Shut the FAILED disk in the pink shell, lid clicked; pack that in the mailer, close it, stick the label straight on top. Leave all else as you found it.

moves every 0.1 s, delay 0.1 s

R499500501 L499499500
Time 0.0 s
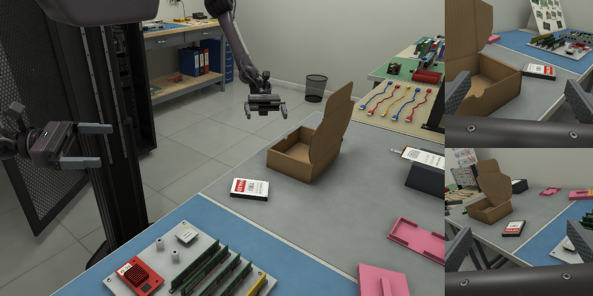C531 R436584388599507509508513401110e326511380 L537605471498507400400501502110e497526553

B501501503
R499499500 B504504512
B508509525
B512514538
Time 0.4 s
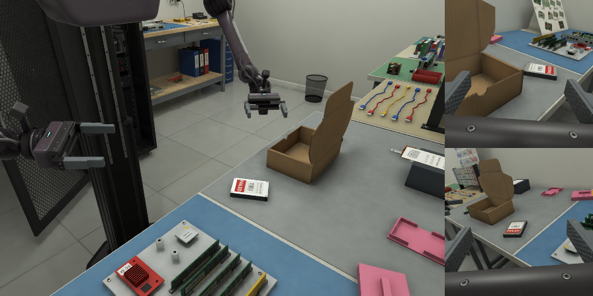C531 R440584388599507513512513402110e332510377 L538604475502507400400501498110e496526556

B515518548
B518522557
B520525564
B521527570
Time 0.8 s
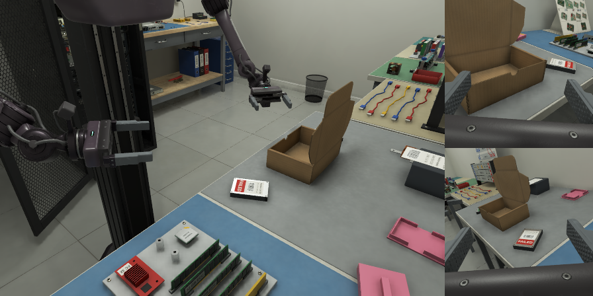C531 R467584395595507529528513405110e361510366 L548605498519507402402501481110e492526570

L499500502 B522528574
B522528576
B522528575
B522527572
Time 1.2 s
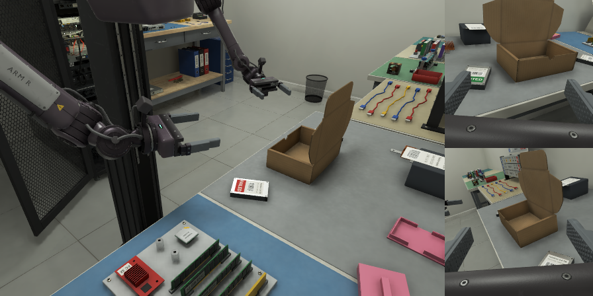C531 R498584412586507550549513414110e402510359 L554605531541507409409501459110e483526588

B521526567
B518523560
B516519552
B513515542
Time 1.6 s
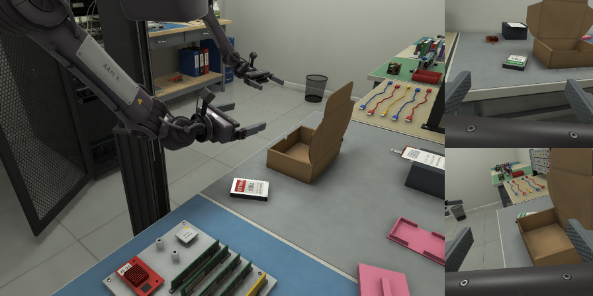C531 R521584431575507566565513425110e436510361 L553605558557507418418500443110e473525601

B509511531
B505507519
hold
hold
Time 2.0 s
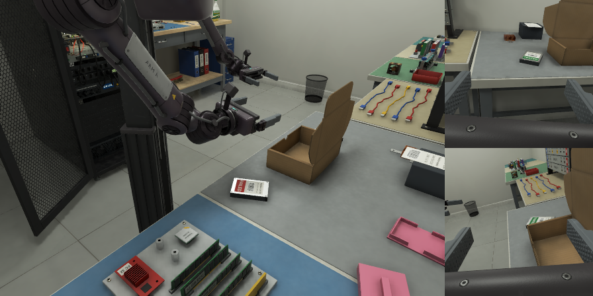C531 R527584438571507570569513429110e447510363 L551605567562507422422501438110e468525605

hold
hold
hold
hold
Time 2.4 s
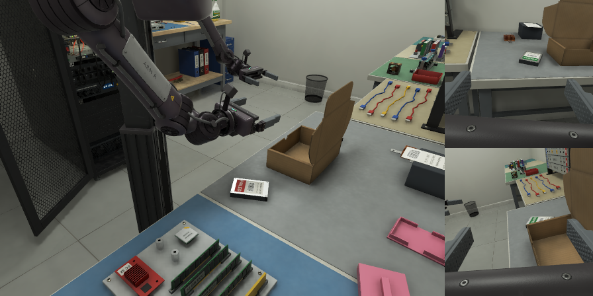C531 R527584438571507570569513429110e447510363 L551605566562507422422501438110e469526604

hold
hold
hold
R497506494498505504482
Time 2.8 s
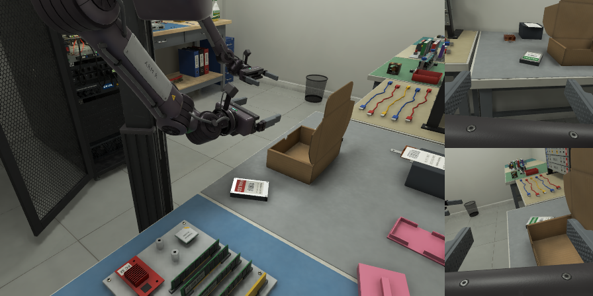C531 R527584438571508569568513428110e447510363 L551605567562507422422501438110e469526604

R495513489496510509500
R492520484493515514500
R490526479491519518500
R488530475491522520500
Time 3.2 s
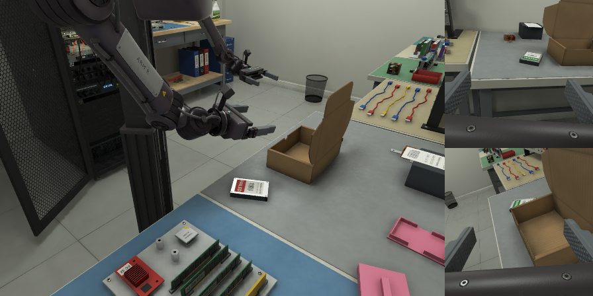C531 R524592431580528552549517415092e445507362 L551605567562507422422501438110e469526604

R486531473490524521500
R485532473489524522500
R485532473490524522500
R484529474490523521500
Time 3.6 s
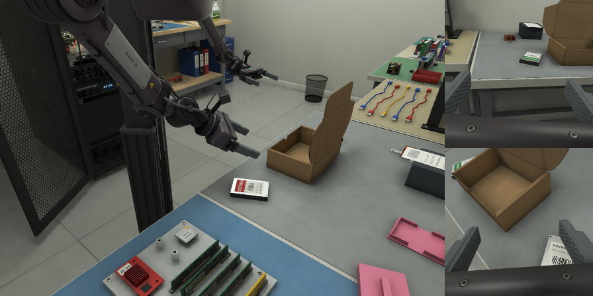C531 R517608418576563512505512401092e440509365 L551605567562507422422501438110e469526604

R484527476491521520500
R487521480493517516500
R491515485494513512500
R494508492
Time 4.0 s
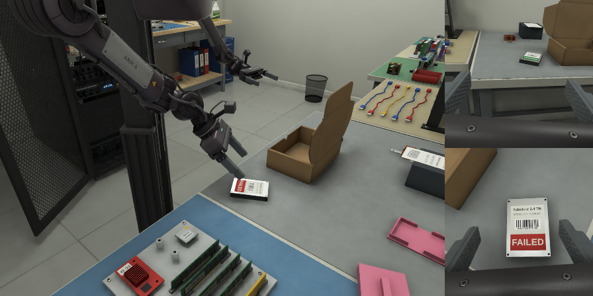C531 R512616411561579488480501402092e435515369 L551605567562507422422501438110e469526604

R498502498499502502500
hold
hold
hold
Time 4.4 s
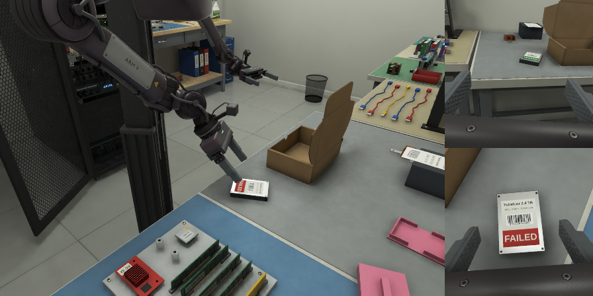C531 R512617410560579488480500402092e435515370 L551605567562507422422501438110e469526604

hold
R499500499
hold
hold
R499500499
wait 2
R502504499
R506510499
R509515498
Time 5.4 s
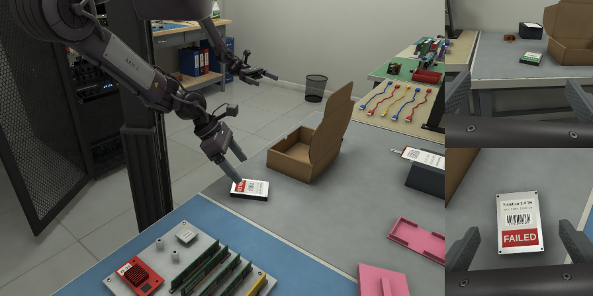C531 R513618410560579488480500402092e435517371 L551605567562507422422501438110e469526604

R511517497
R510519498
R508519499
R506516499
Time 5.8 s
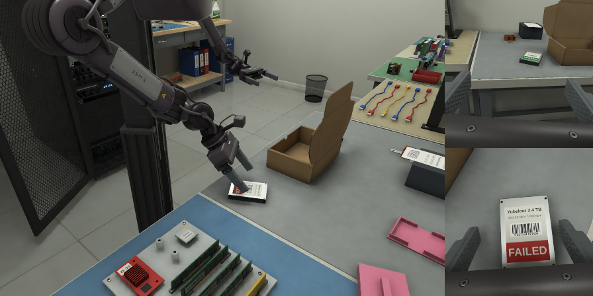C531 R518626409560579488480500402092e435524375 L551605567562507422422501438110e469526604

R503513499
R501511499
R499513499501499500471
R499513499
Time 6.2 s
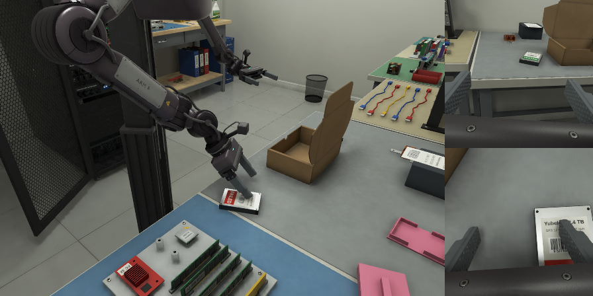C531 R520629409561578485479498402092e435527377 L551605567562507422422501438110e469526604

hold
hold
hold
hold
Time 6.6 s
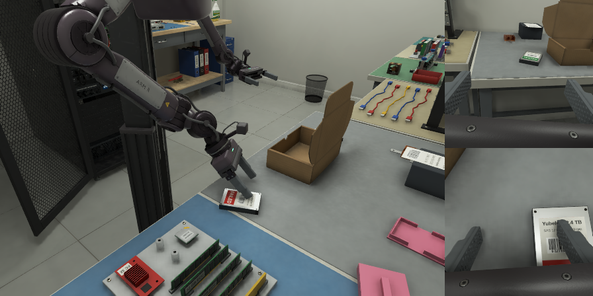C531 R519629407561577483479495402073e435527377 L551605567562507422422501438110e469526604

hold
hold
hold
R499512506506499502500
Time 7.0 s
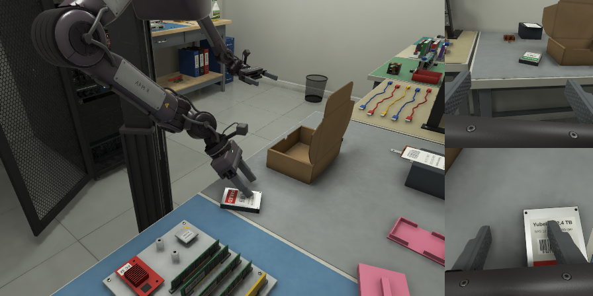C531 R520629407562577483479495402065e435527377 L551605567562507422422501438110e469526604

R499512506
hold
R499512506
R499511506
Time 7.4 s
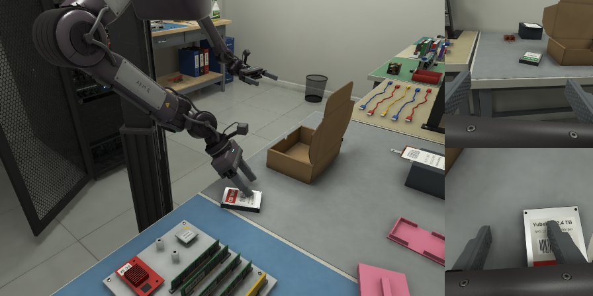C531 R520629407561577483479495402065e435527377 L551605567562507422422501438110e469526604

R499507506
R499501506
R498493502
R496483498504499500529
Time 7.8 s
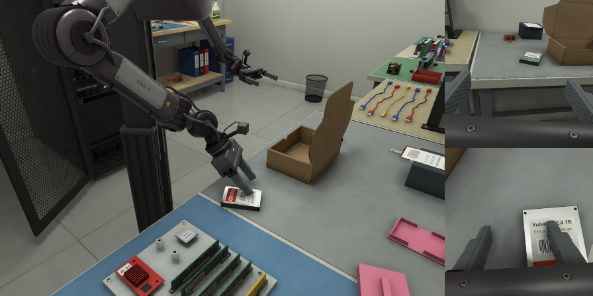C531 R520628409560578486480498402063e436525376 L551605567562507422422501438110e469526604

R490478494502500500500
R484479490
R479484486
R476489483
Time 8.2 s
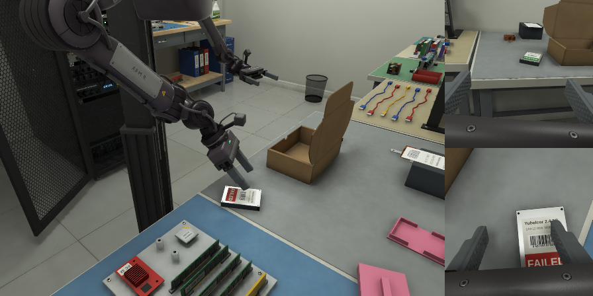C531 R513619405560579487480500402092e437514368 L551605567562507422422501438110e469526604

R478493484e513477485
R483496487500501500500e515484488
R491498493e510492493
R496500498e503498498
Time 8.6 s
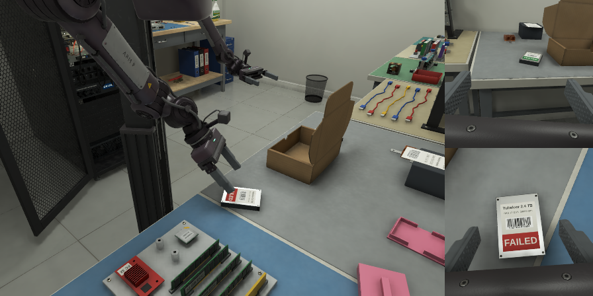C531 R506617399560579487479500402092e442506363 L551605567562507422422501438110e469526604

Re498501501
hold
hold
R503504499
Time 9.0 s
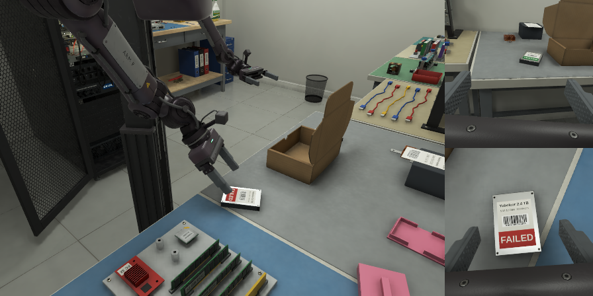C531 R506617400560579487479500402092e442506363 L551605567562507422422501438110e469526604

R507510500500499500500
R509515500
R510517500500499500500
R510518500
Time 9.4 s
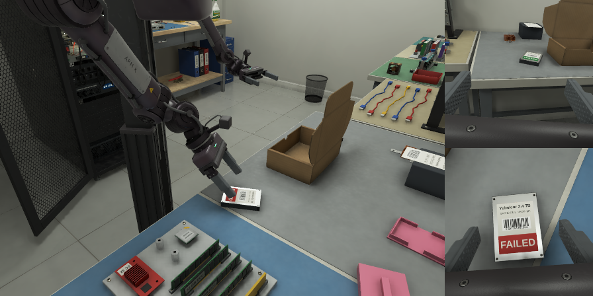C531 R510623400560579487480500402092e440512366 L551605567562507422422501438110e469526604

R508518500501499499500
R505516500
R503514500
R501510499
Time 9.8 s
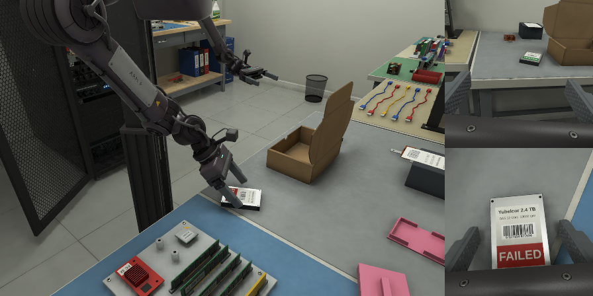C531 R513630400561578489481500402092e439518369 L551605567562507422422501438110e469526604

R500507500
hold
R500501500
hold
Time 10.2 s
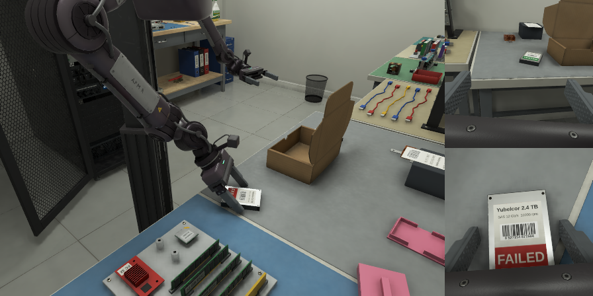C531 R513632400561578489481500402092e439520370 L551605567562507422422501438110e469526604

R500499499500500500471
hold
hold
hold
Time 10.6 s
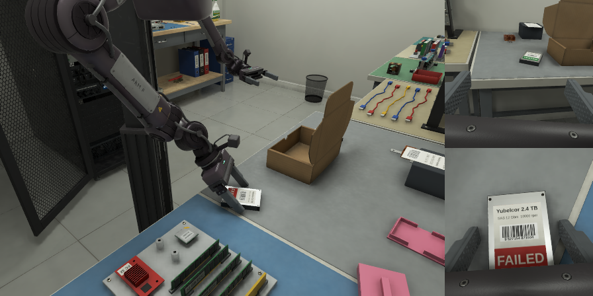C531 R513632400561579489481500402091e439520370 L551605567562507422422501438110e469526604

R499500500
hold
hold
hold
hold
R499500500500500500490
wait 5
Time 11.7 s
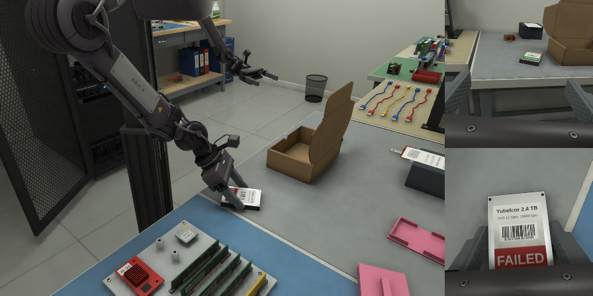C531 R513632400561579489481500402070e439520370 L551605567562507422422501438110e469526604

R499494500
R500487499
R503478495
R504471491
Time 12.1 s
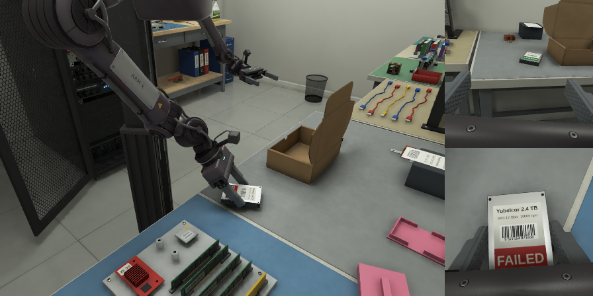C531 R514627399561579489481500402070e440515367 L551605567562507422422501438110e469526604

R509466484
R514464478
R518463474
R519464474
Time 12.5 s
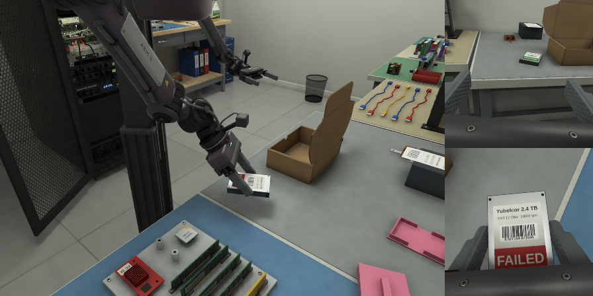C531 R520609389561579489481501402070e456496357 L551605566562507422422501438110e469526604

R520463472e566440494
R520461470
R519461469
R516464473499500500500
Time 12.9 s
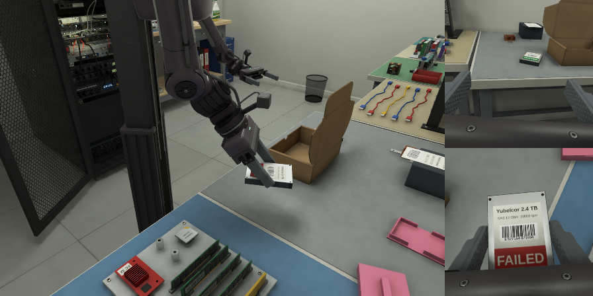C531 R528595377561579489481501402070e482469358 L552605566562507422422501438110e469526604

R513471478
R510478483
R505488490
hold
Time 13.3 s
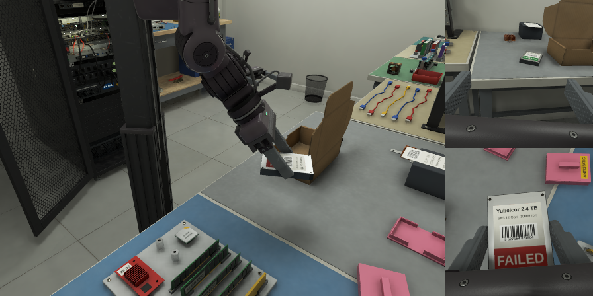C531 R533586370560579489481500402070e488456363 L551605567562507422422501438110e469525604

R499499499
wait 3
R499499501
R498499502
hold
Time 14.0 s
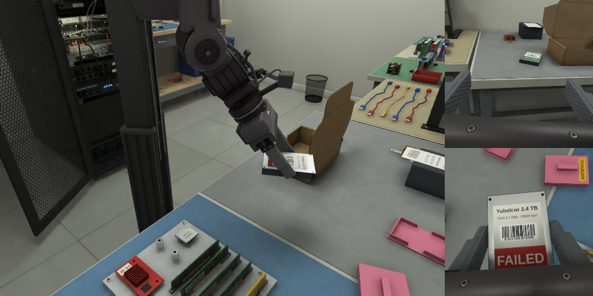C531 R533586370561579489481500402070e488456363 L551605566562507422422501438110e469525604

hold
R499499500
hold
R499501500 L499501500
R499506500e502507501 L499507500e500508500
R499514500e502515502 L499515500e500516501
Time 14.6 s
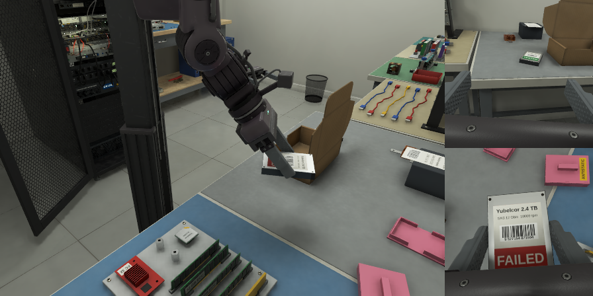C531 R533586370560579489481500402070e488458363 L551606566562507422422501438110e469527604

R499520500e501521501 L499521500e500522500
R499524501e498526497 L499525501e502525498
R499523501e498525497 L499524501e502524498
R499520500e500522499 L499520500e501521500
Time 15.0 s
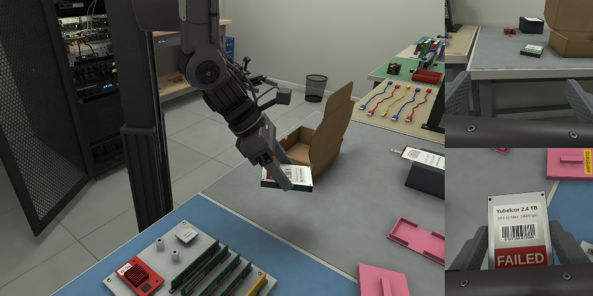C531 R533598370561579489481500402070e488468362 L551617567562507422422501438110e469537604

R499519500e500520500 L499519500e501520500
R498519500e500520500 L499520500e501520500
R498516500e501517502 L499517500e499518501
R499510500e503510504 L499510500e497513503
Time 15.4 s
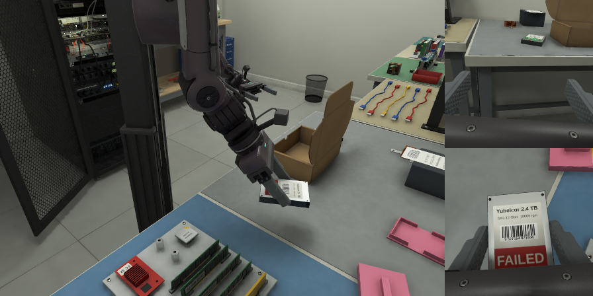C531 R533606370560579489481500402070e488477363 L551625566562507422422501438110e469546604

Re503504504
hold
hold
L499501500
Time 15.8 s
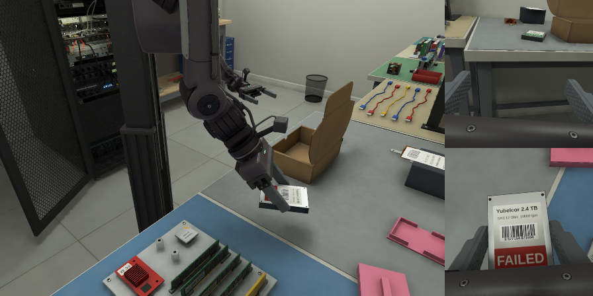C531 R533607370561579489481500402070e489478364 L551626567562507422422501438110e468547604

hold
hold
Re491502497
Re484503495
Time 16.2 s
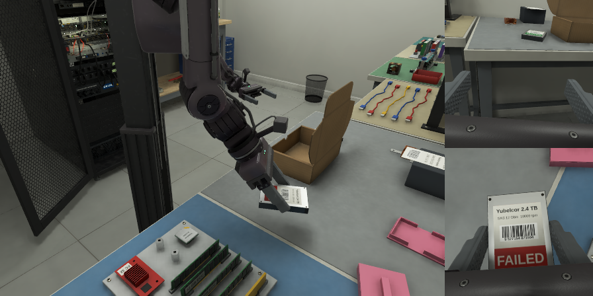C531 R533607370560579489481500402070e487478363 L552626567562507422422501438110e468547604

Re483503495
R500503504500501500500e482509493
R502510510500503500500e482519490
R510517512500505500500
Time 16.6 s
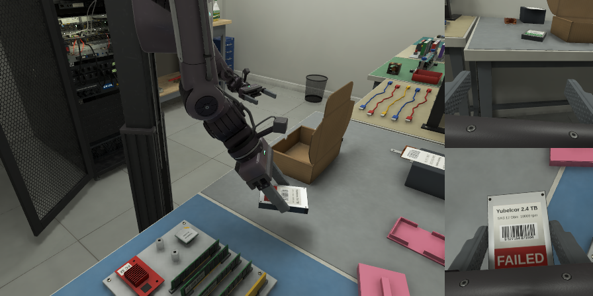C531 R534609372560579487479500402070e479482360 L551626567562507422422501438110e468547604

R518520512500507500500
R528517505500509500500
R537511497500511499500
R543504488500511499500
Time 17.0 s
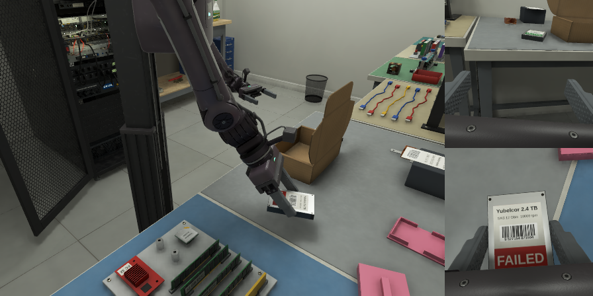C531 R546617374558579479466500406070e469502355 L552626567562507422422501438110e468547604

R545498482500511500500
R545495479500511500500
R544495480500512500500
R545496482500512500500
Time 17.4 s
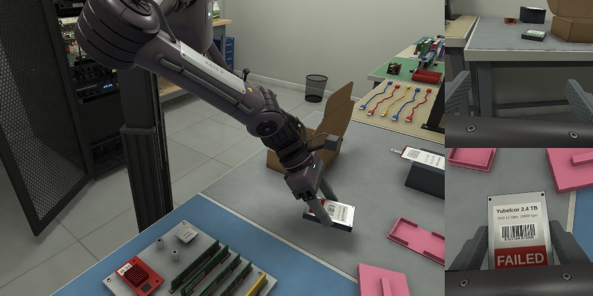C531 R566616365554579469450500413070e461531359 L551626566562507422422501438110e468547604

R546496483500511500500
R545497485500511500500
R543498488500511499500
R536499491500509499500
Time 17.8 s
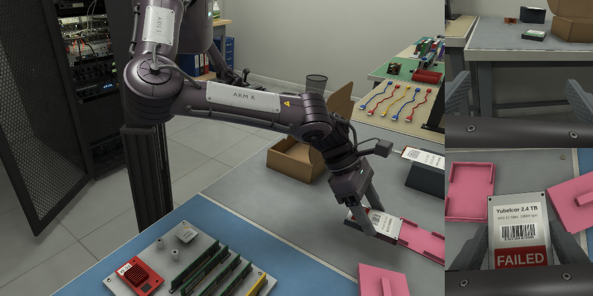C531 R584616358548579462438500422070e476550369 L552627566562507422422501438110e468547604

R527499493499507499500
R515499496499504500500
R504498498500502500500
R499498499
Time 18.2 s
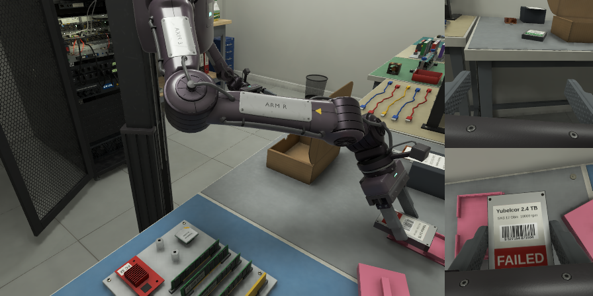C531 R595616356544579457431499428070e484554373 L552627567562507422422501438110e468547604

R499498500500500499500
hold
hold
hold
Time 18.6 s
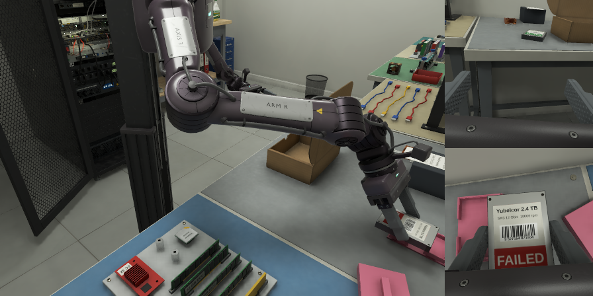C531 R595616356544579457431500428070e484553373 L552627567562507422422501438110e468547604

hold
R498498499
hold
hold
R500499501
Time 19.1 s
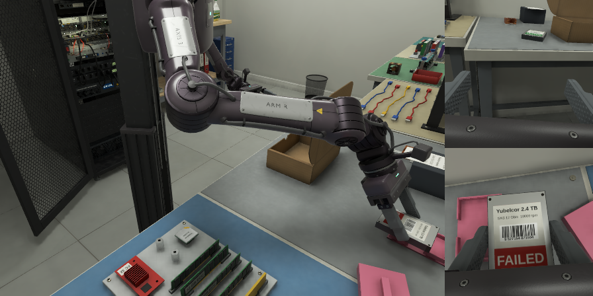C531 R595616356544579457431500428070e484553373 L551626567562507422422501438110e468547604

R506502503
R512505506
R520509510
R525511512
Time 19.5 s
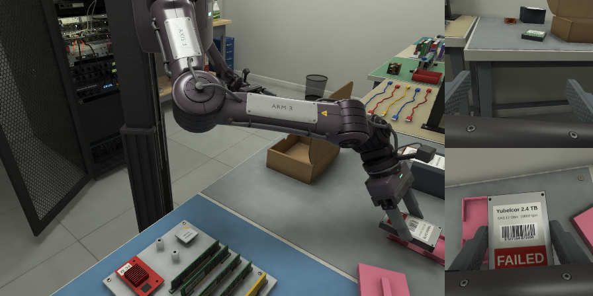C531 R602620359544579457431500428070e489555376 L551626566562507422422501438110e468547604

R525512512
R521512511
R514510507499500499500
R508508504
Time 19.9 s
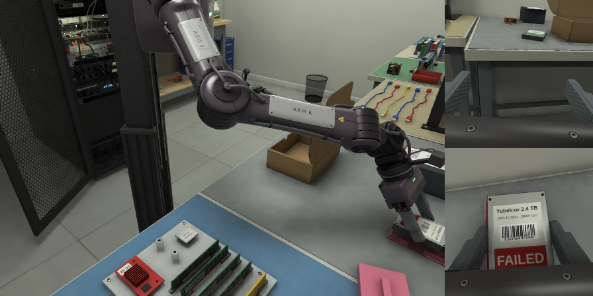C531 R610625363544578457431500428070e499556382 L552627567562507422422501438110e468547604

R503507502
R499508501
R498508500
R499507500
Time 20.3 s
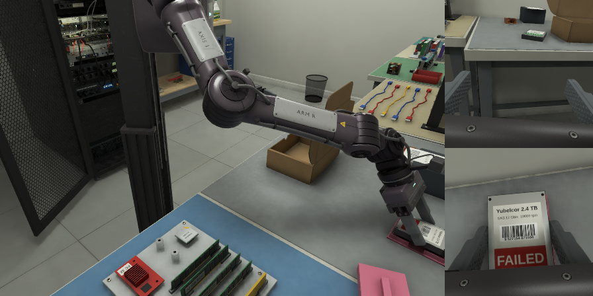C531 R611629363545578457431500428070e501556383 L551627567562507422422501438110e468547604

R499505500
R499503500
R499501500
hold
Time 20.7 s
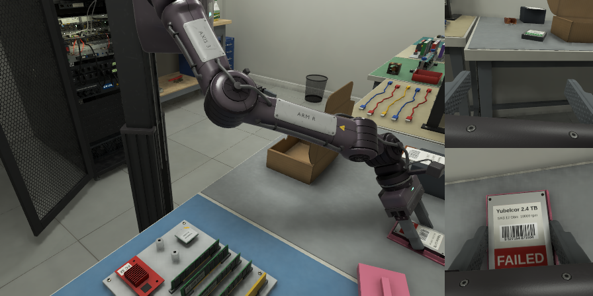C531 R611631363545578457431500428070e502557384 L551627567562507422422501438110e468547604

R498499500
hold
hold
hold
R499499499500500500516
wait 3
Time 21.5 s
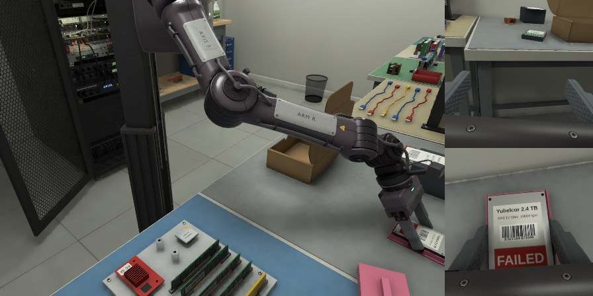C531 R611631363545578457431500428081e502557384 L551627567562507422422501438110e468547604

hold
hold
R499497500
R498491500
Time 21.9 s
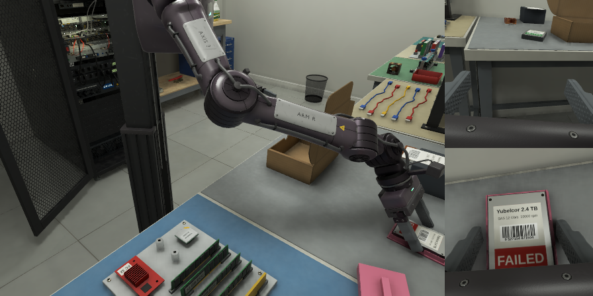C531 R611630363545578457431500428086e502557384 L551627567562507422422501438110e468547604

R496485498500502500460
R492481494501506500460
R486481488501512500460
R478483481501519500460
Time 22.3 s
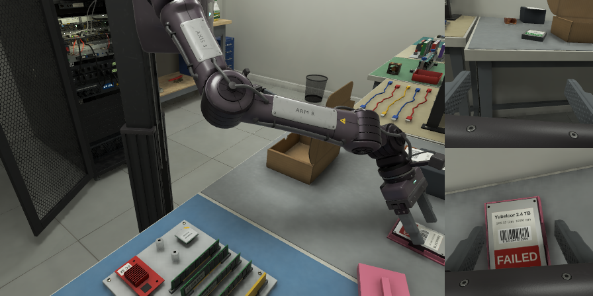C531 R607622359539579452422501438060e499556382 L551627567562507422422501438110e468547604

R470485475501526500469
R464488471501531501500
R462489469501534501500
R461490469501535501500
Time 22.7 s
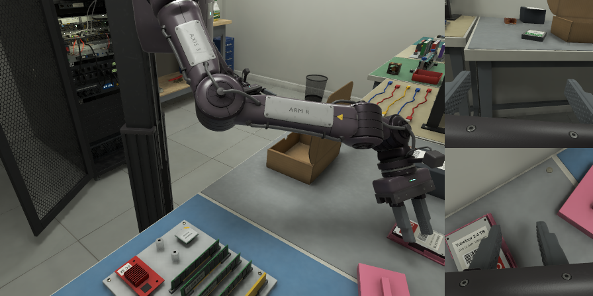C531 R591617347512580441402501481036e496559383 L551627567562507422422501438110e468547604

R461491471501533500500
R463491473501531500500
R468492478501528501500
R475494483501522501500
